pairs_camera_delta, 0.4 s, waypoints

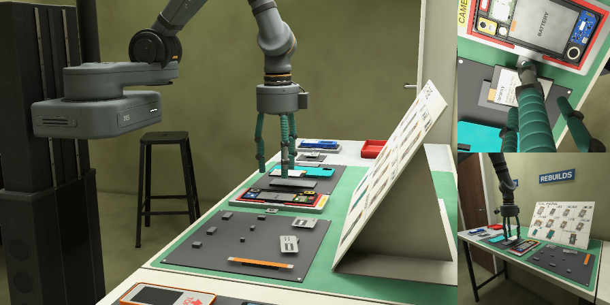R 121 37 1214, 4 97 22, -75 17 -64, 68. Base. Camera 358, -3 -98 -22

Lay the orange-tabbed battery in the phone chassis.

position x=-31 y=+20 z=-71 rotation rx=-0.3 ry=+0.6 rz=+0.6 grip=-2
